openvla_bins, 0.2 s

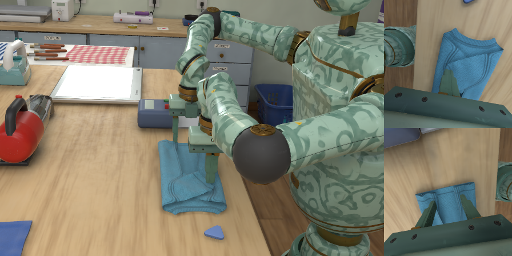R -12 27 1242, -7 92 39, 99 2 13, 58. L 43 115 1039, -6 92 39, -99 -2 -11, 0. Base. Camera 1433, 6 -92 -40

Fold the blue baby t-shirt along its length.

130 122 120 129 111 121 78 127 121 123 128 143 135 79 128 128 128
